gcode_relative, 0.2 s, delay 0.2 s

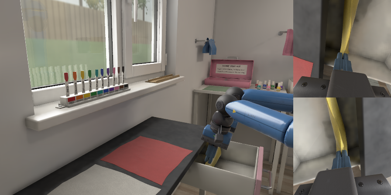R 404 -143 759, 21 0 -98, 98 0 21, 3. L 405 38 759, 21 0 -98, -98 1 -21, 2. Base. Camera 260 771 1163, 48 -84 -23, -87 -50 0

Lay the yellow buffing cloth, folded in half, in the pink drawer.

T1 G91 G1 X-12.5 Y0.3 Z-9.1 A0.0 B0.0 C0.0 S0.0
T2 G91 G1 X-11.9 Y-0.9 Z-9.3 A-0.1 B0.3 C0.0 S0.0
